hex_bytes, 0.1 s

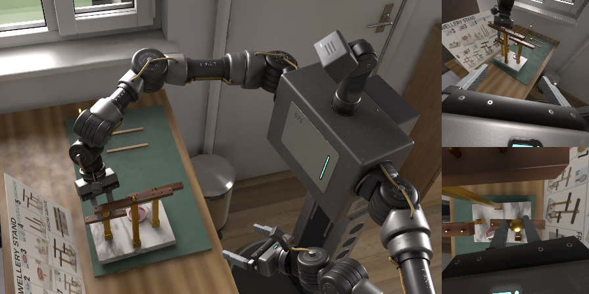R -215 1317 848, 23 90 -36, -85 0 -52, 33. L 160 1146 671, -69 46 56, 67 13 73, 110. Base. Camera 1503, 7 76 65, 100 -9 0

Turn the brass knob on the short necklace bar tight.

7FA8077F387E7F26F7B3F800800800800800800000800800800
